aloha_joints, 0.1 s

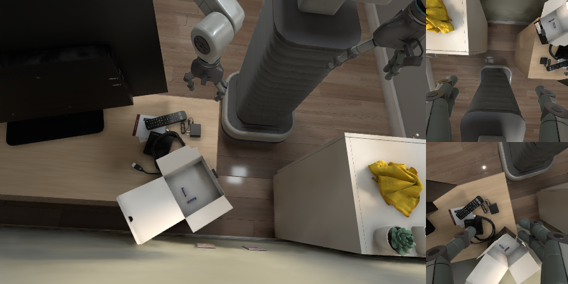R joints -10 104 -12 141 77 -63 -23, 358 -380 311, 1 0 -100, 21 98 0, 72, tips 0 -45 145, 12 44 147, -12 44 147. L joints 99 23 -80 104 -83 100 -8, 382 -5 525, 0 0 -100, 0 -100 0, 126, tips 0 75 145, 12 -74 147, -12 -74 147. Torso joints 293. Camera 758 -394 967, -33 7 -94, -5 99 9
[1.731, 0.403, -1.399, 1.812, -1.448, 1.751, -0.144, 1.00, 0.000, 0.075, 0.145, 0.012, -0.074, 0.147, -0.012, -0.074, 0.147, -0.168, 1.807, -0.215, 2.462, 1.337, -1.096, -0.407, 0.57, 0.000, -0.045, 0.145, 0.012, 0.044, 0.147, -0.012, 0.044, 0.147, 0.293]

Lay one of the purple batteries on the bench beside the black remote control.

[1.731, 0.403, -1.399, 1.812, -1.448, 1.750, -0.144, 1.00, 0.000, 0.075, 0.145, 0.012, -0.074, 0.147, -0.012, -0.074, 0.147, -0.156, 1.753, -0.223, 2.448, 1.303, -1.125, -0.400, 0.57, 0.000, -0.045, 0.145, 0.012, 0.044, 0.147, -0.012, 0.044, 0.147, 0.293]
